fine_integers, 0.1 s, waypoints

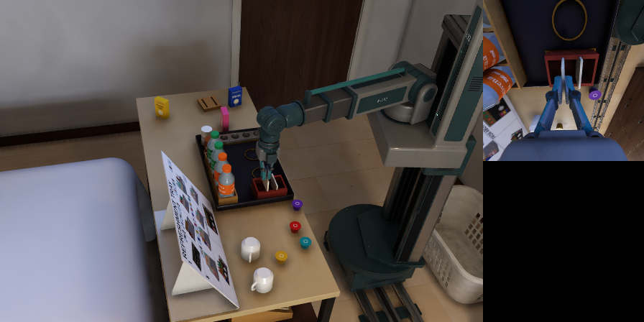R 576 298 96, 0 0 -100, -97 -24 0, 4. Base. Camera 703 1532 1225, -3 -75 -66, -100 0 4
57617,29809,9564,24702,-19369,36,395,0,0,0

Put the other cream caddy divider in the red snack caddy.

57617,29809,8064,24866,-19227,-30,1,-10,61,4
